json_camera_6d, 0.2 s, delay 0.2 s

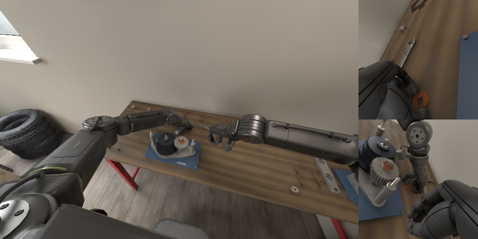R 147 94 537, 0 69 72, -52 -62 59, 4, tips 13 30 104, 21 46 106, 6 49 105, -9 36 49, -19 35 44. L 41 80 765, 0 69 72, -88 35 -33, 12, tips 14 -21 91, 14 -55 91, 5 -37 60, -9 -34 53, -18 -33 48. Base. Camera 1426, 0 -69 -72
{"right": {"position": [0.147, 0.094, 0.537], "rotation": [-0.855, 0.374, -0.359, -0.519, -0.616, 0.593], "gripper": 0.004, "thumb": [0.013, 0.030, 0.104], "index": [0.021, 0.046, 0.106], "middle": [0.006, 0.049, 0.105], "ring": [-0.009, 0.036, 0.049], "little": [-0.019, 0.035, 0.044]}, "left": {"position": [0.041, 0.080, 0.765], "rotation": [0.477, 0.635, -0.608, -0.879, 0.346, -0.329], "gripper": 0.012, "thumb": [0.014, -0.021, 0.091], "index": [0.014, -0.055, 0.091], "middle": [0.005, -0.037, 0.060], "ring": [-0.009, -0.034, 0.053], "little": [-0.018, -0.033, 0.048]}, "base": [0.000, 0.000, 0.000]}

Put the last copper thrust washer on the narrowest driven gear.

{"right": {"position": [0.109, 0.077, 0.535], "rotation": [-0.855, 0.374, -0.360, -0.519, -0.616, 0.593], "gripper": 0.000, "thumb": [0.014, 0.039, 0.102], "index": [0.019, 0.042, 0.104], "middle": [0.006, 0.044, 0.103], "ring": [-0.009, 0.036, 0.049], "little": [-0.018, 0.035, 0.044]}, "left": {"position": [0.040, 0.050, 0.731], "rotation": [0.477, 0.635, -0.607, -0.879, 0.345, -0.329], "gripper": 0.000, "thumb": [0.015, -0.025, 0.090], "index": [0.015, -0.051, 0.090], "middle": [0.005, -0.037, 0.057], "ring": [-0.009, -0.034, 0.051], "little": [-0.018, -0.033, 0.046]}, "base": [0.000, 0.000, 0.000]}
